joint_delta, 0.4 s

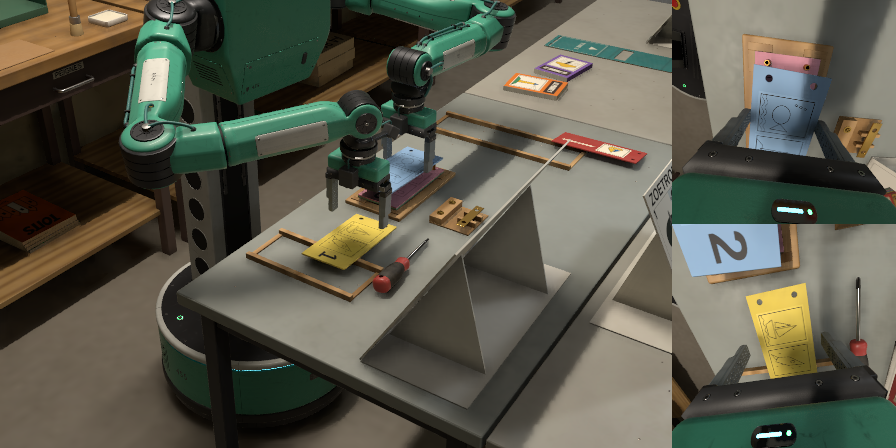R joints 73 45 -76 107 -100 95 -39, 562 -207 59, -1 1 -100, 99 16 -1, 104. L joints 80 22 -85 108 80 -94 -1, 504 16 68, 2 1 -100, 100 7 2, 94. Torso joints 579. Base. Camera 1470 -1242 897, -58 62 -53, 73 68 0

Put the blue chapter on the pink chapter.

R499501499501497499500500 L487484496486490507537495 B500500500
